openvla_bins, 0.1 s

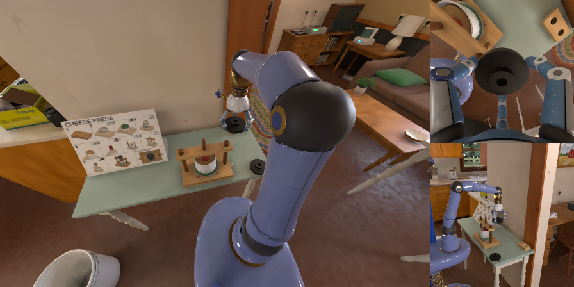R 88 -90 638, 1 63 78, 89 -36 28, 88, tips 0 -53 147, 44 26 147, -46 26 146. Base. Camera 716, 0 -64 -77

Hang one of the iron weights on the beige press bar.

113 132 120 128 123 123 132 128 128 128 128 128 128 128 128 128 128 128 128
